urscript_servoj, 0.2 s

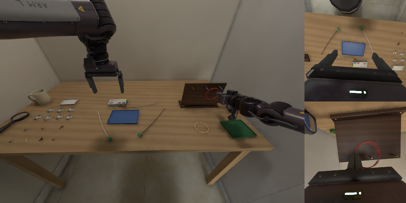R joints -35 106 18 104 -1 -18 105, 664 -418 936, 95 1 -31, -1 100 0, 0. L joints 146 13 -140 74 -81 59 130, 542 184 1046, 0 0 -100, 0 100 0, 110. Torso joints 565. Base. Camera 142 -3 1289, 79 -1 -61, -2 -100 0
servoj([-0.6158, 1.8444, 0.3215, 1.8116, -0.0235, -0.3164, 1.8349]) # right
rq_move(254) # right
servoj([2.5434, 0.2270, -2.4516, 1.2913, -1.4077, 1.0365, 2.2770]) # left
rq_move(0) # left
set_torso([0.565])
set_base([0.000, 0.000, 0.0000])

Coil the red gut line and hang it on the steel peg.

servoj([-0.6411, 1.8776, 0.3406, 1.8400, -0.0199, -0.3606, 1.8644]) # right
rq_move(255) # right
servoj([2.5445, 0.2268, -2.4503, 1.2923, -1.4082, 1.0362, 2.2780]) # left
set_base([0.000, 0.000, -0.0002])
